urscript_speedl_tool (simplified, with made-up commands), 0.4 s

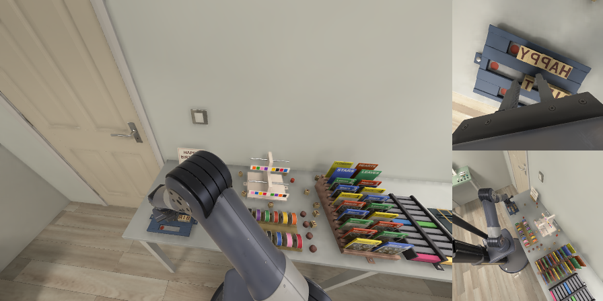R -251 697 336, -9 99 15, 84 0 53, 34. Base. Camera 729, 0 65 76, 100 0 0

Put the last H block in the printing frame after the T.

speedl(in_tool([0.006, 0.012, -0.050, 0.00, 0.00, 0.00]), a=5)
rq_move(176)
set_base([0.000, 0.000, 0.000])
